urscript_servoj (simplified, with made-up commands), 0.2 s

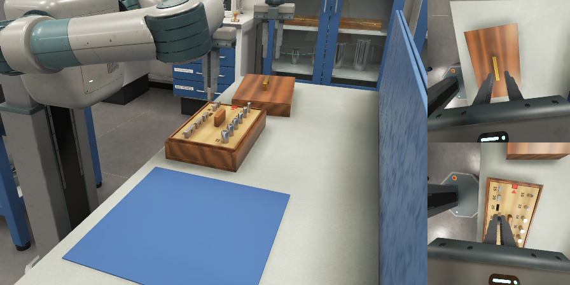R joints 98 8 -81 113 -78 97 19, 434 63 140, 0 -1 -100, 100 -4 0, 8. L joints 112 65 -97 109 -77 99 -39, 531 404 163, 0 0 -100, 99 11 0, 32. Torso joints 638. Base. Camera 788 -891 484, -30 84 -45, 94 34 0
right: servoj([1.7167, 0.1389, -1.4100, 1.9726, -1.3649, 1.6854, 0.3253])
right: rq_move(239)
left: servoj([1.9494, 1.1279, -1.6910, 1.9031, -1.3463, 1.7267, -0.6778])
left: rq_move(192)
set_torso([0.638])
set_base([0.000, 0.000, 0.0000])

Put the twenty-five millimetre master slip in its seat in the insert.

right: servoj([1.6674, 0.1152, -1.4527, 1.9889, -1.4334, 1.6482, 0.3423])
right: rq_move(255)
left: servoj([1.9499, 1.1261, -1.6907, 1.9031, -1.3456, 1.7269, -0.6760])
set_base([0.000, 0.000, 0.0002])
